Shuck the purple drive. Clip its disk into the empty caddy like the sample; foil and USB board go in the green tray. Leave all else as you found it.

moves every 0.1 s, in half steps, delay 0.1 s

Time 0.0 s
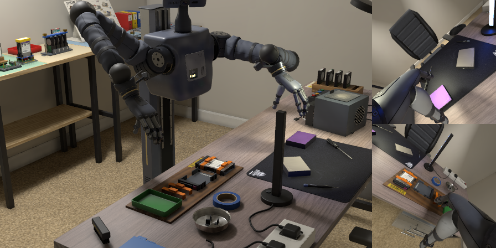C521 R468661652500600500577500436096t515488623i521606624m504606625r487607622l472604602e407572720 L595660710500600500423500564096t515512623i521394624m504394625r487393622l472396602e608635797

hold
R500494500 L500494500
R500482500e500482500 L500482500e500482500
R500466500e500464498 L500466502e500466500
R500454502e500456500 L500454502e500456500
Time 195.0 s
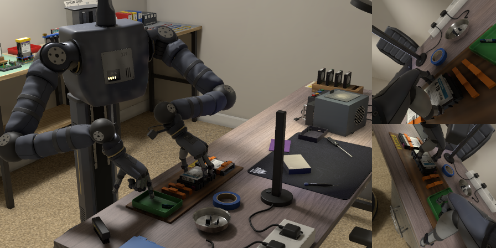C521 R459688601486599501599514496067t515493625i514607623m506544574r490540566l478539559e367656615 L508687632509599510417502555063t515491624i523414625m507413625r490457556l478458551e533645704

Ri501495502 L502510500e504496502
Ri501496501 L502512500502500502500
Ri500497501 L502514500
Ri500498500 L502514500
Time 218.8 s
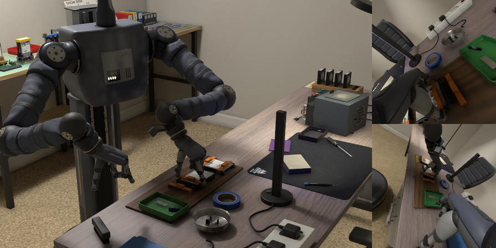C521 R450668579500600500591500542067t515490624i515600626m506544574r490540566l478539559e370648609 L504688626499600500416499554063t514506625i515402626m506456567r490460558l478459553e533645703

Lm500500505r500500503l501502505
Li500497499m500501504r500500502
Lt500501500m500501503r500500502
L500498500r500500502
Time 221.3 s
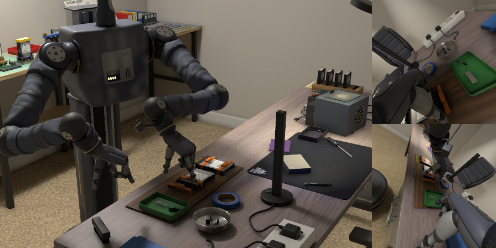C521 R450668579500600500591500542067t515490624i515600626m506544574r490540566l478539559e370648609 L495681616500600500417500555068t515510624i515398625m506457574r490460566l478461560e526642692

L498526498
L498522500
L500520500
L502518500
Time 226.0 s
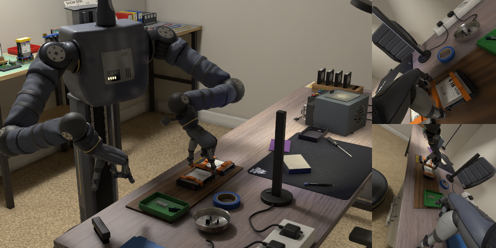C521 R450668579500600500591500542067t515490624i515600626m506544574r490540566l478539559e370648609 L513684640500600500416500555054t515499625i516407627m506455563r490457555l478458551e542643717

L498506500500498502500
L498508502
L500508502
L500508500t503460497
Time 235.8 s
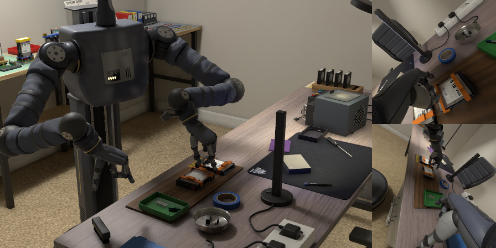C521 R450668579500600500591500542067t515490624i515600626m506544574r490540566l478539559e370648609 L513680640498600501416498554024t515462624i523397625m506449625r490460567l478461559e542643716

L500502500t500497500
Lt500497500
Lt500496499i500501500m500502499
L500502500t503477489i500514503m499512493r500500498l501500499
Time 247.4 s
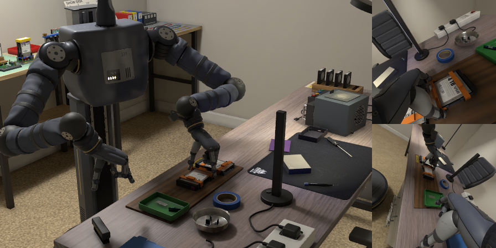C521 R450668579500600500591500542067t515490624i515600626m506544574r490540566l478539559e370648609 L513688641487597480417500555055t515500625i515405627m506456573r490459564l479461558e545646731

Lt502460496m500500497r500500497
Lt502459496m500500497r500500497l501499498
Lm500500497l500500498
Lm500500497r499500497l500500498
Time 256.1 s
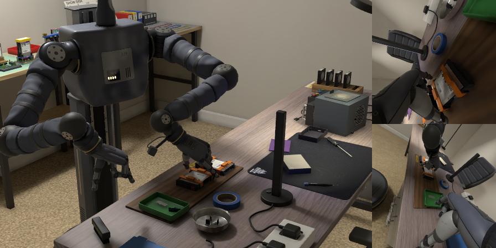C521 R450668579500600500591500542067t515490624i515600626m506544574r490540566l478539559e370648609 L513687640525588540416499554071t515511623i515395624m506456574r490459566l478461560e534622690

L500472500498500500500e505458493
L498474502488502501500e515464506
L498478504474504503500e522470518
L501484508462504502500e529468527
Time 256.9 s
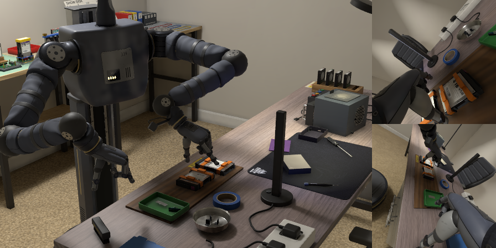C521 R450668579500600500591500542067t515490624i515600626m506544574r490540566l478539559e370648609 L513679640524597501419520555071t515511623i515395624m506456574r490459566l478461560e542612697

L501494508456506503500
L498496504474504503500
hold
L500500500498500498500
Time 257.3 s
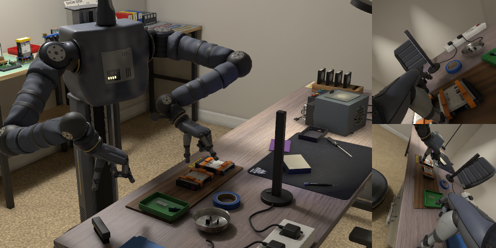C521 R450668579500600500591500542067t515490624i515600626m506544574r490540566l478539559e370648609 L512678641522594475420532551071t515511623i515395624m506456574r490459566l478461560e547615705

hold
hold
Li500499500
Lt515492502i501493497m500500505r500501501
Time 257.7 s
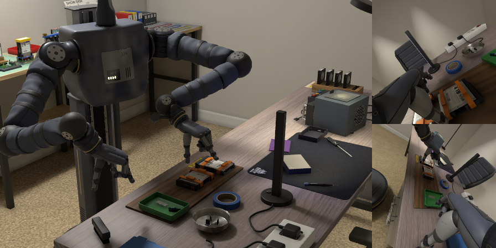C521 R450668579500600500591500542067t515490624i515600626m506544574r490540566l478539559e370648609 L513678641523594474420533551071t515511623i515395624m506456574r490459566l478461560e547615705

Lt546463497i504482491m499489532r500503515l501501506
Lt558433480i509466478m497446550r496477547l497494527
Lt537414460i509468477m498403527r493425547l487459543
Lt496421455i507481483m500406491r493396510l478424521
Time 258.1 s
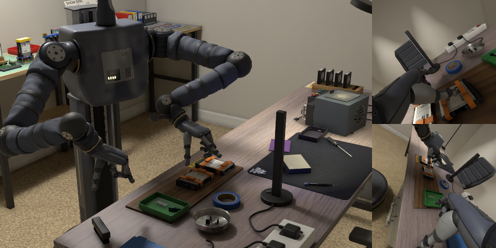C521 R450668579500600500591500542067t515490624i515600626m506544574r490540566l478539559e370648609 L513678641523594474420533551050t573461613i522370610m504423623r488451604l480458581e547615705

Lt479452472i503495494l485427494
Lt482481490i501498497m501489492r500477487l495467488
Lt492498501i497505505m500507506r500498497l499492494
Lt495512509i491534522m499547521r501526514l501506505
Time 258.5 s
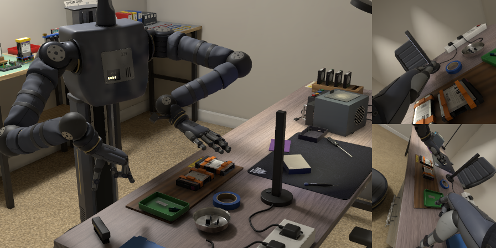C521 R450668579500600500591500542067t515490624i515600626m506544574r490540566l478539559e370648609 L513678641523594474420533551028t560399576i526361603m504351607r483362605l458384592e547615705

Lt489527512i491568525m500589501r504568511l507537513
Lt479539507i495573515m502587466r506591477l516570495
Lt469543495i500554500m502552453r506566452l517565465
Lt478528493m502515471r503525455l505535460
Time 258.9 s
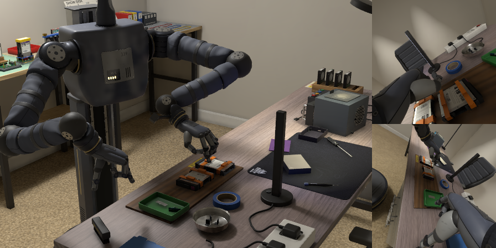C521 R450668579500600500591500542067t515490624i515600626m506544574r490540566l478539559e370648609 L513678641523594474420533551000t541431587i516434628m505450596r488449600l473443597e547615705

Lt487515497m500503491l505507474
Lt495505498i500504499m500501494r500500493l503500491
L500502500i500505498m500500495l501500496
L498516502t498502499i500502500e497500494
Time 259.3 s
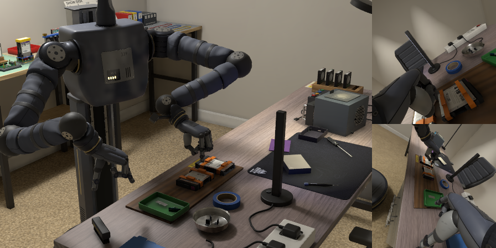C521 R450668579500600500591500542067t515490624i515600626m506544574r490540566l478539559e370648609 L513678641523594474420533551000t523454581i517451625m506457577r490460567l477462561e547615705

L496530502t498502499i500501500e495508493
L498528500i500501500e496516496
L500522502i500501500
L498516502
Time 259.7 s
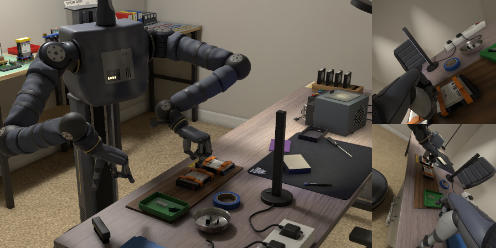C521 R450668579500600500591500542067t515490624i515600626m506544574r490540566l478539559e370648609 L512683641523594474421533551000t521456580i517453624m506456575r490460567l478462560e546617704

L498512500i500499500
L500510500
L500512500
L500518500i500498501
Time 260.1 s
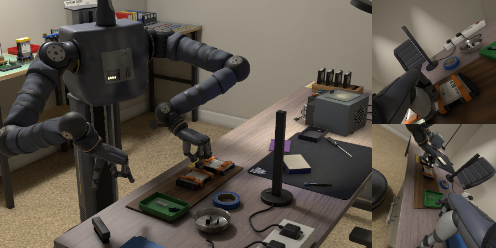C521 R450668579500600500591500542067t515490624i515600626m506544574r490540566l478539559e370648609 L512685641523594474421534551000t521456580i517452624m506456575r490460567l478462560e545619704

L500520500502500502500i499497501
L502520500i500499501
Li500501500
L502518500
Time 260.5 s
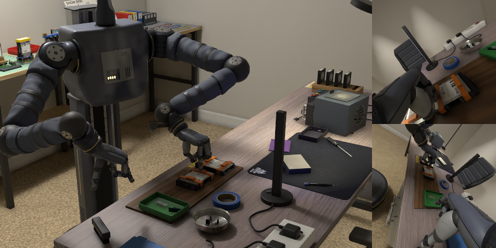C521 R449668580500600499591500542067t515490624i515600626m506544574r490540566l478539559e370648609 L512685641523594473421534550000t521456580i517452624m506456575r490460567l478462560e545619704

hold
Li500499500
hold
L502516500i500498501
L502504500
L500490498
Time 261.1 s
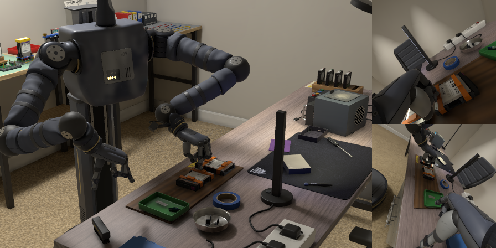C521 R449668580500600500591500542067t515490624i515600626m506544574r490540566l478539559e370648609 L512685641523594474421534551000t521456580i517453624m506456575r490460567l478462560e545619704

L492480487
L483476476e487486475
L473484463i499500500e475494463
L468494451e469502457
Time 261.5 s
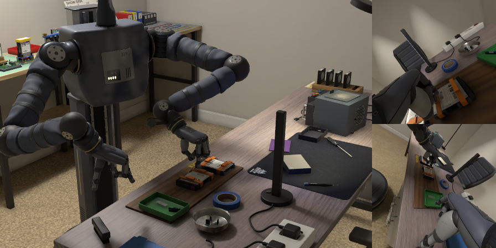C521 R450668579500600500591500542067t515490624i515600626m506544574r490540566l478539559e370648609 L509681637522594474420533551000t521456580i517452625m506456575r490460567l478462560e544617702

L470506451e465510458
L475510457e470510465
L485512476
L495512495
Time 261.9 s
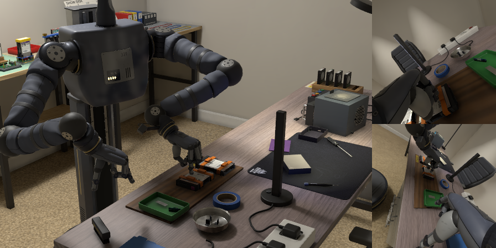C521 R450668579500600500591500542067t515490624i515600626m506544574r490540566l478539559e370648609 L503683627522594475420533551000t521456580i517452625m506456575r490460567l478462560e538619693

L500514502
L500512502
L500510500
L500514500i500501500
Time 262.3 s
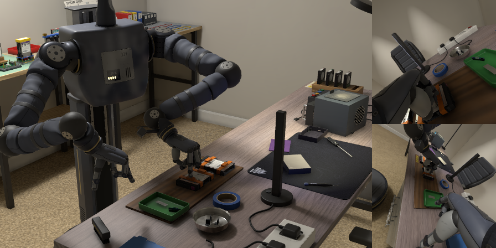C521 R450668579500600500591500542067t515490624i515600626m506544574r490540566l478539559e370648609 L503685627522594474420533551000t521456580i517452625m506456575r490460567l478462560e536621692

L500518500
L500522500
L502522500
hold
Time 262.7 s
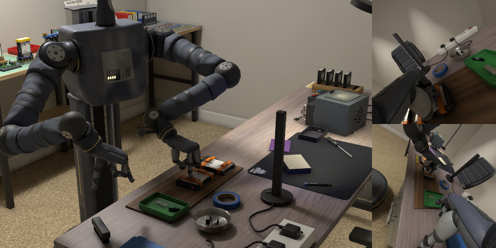C521 R449667580500600499591500542067t515490624i515600626m506544574r490540566l478539559e370648609 L503685627523594473421534550000t521456580i517451625m506456575r490460567l478462560e536621692

Li500502499
hold
Li501503499
hold
Li501505498
L500526500i500504499
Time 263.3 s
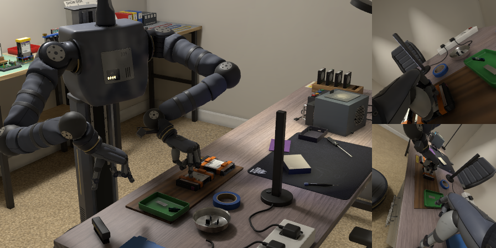C521 R449668580500600499591500542067t515490624i515600626m506544574r490540566l478539559e370648609 L503685627523593473421534550000t521456580i517451625m506456575r490460567l478462560e536621692

L500528500
L500528500i501504499
Li501503499
hold
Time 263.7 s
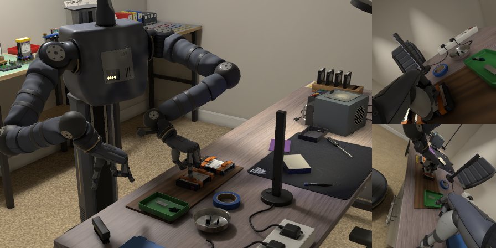C521 R449667580500600499591500542067t515490624i515600626m506544574r490540566l478539559e370648609 L503685627524593473421535550000t521456580i517452625m506456575r490460567l478462560e536622692

Li500502499
hold
Li500502499
L500524500i500502499
L500510500
L498492500e502486498
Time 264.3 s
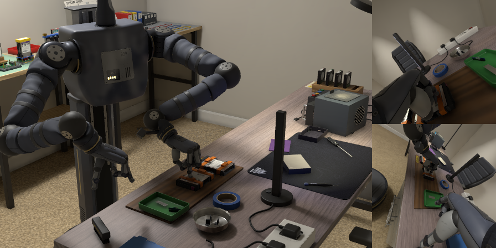C521 R449667580500600499591500542067t515490624i515600626m506544574r490540566l478539559e370648609 L503685627524593473421534550000t521456580i517453624m506456575r490460567l478462560e536622692

L498472502
L496450504i500498501
L489424511
L484402514i500499501e508446497
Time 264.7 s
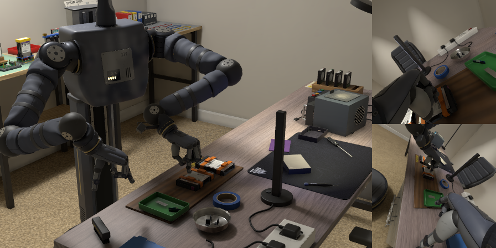C521 R450668579500600500591500542067t515490624i515600626m506544574r490540566l478539559e370648609 L503680627522594475420533551000t521457580i518455623m506456575r490460567l478462560e537618692

L480394516i499498501e505440495
L480400514e501434494
L489438509e497454494
hold
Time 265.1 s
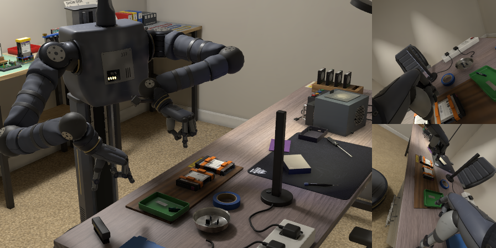C521 R450668579500600500591500542067t515490624i515600626m506544574r490540566l478539559e370648609 L499657631522594474420533551000t521456580i517453624m506456575r490460566l478462560e538605692

L500500500
hold
hold
hold
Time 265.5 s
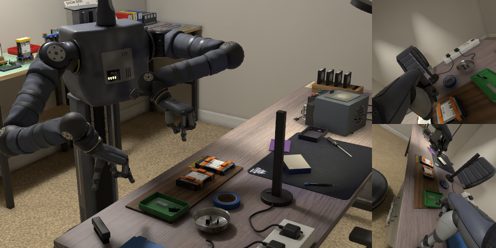C521 R450668579500600500591500542067t515490624i515600626m506544574r490540566l478539559e370648609 L498655631522594475420533551000t521456580i517453624m506456575r490460566l478462560e538603691

Lt500499502i499496501
Lt499501516i498482504m500499511r500501504l500500501
Lt497518537i498463504m499486534r499499525l501503514
Lt495546540i501450500m498463546r498472550l499489539
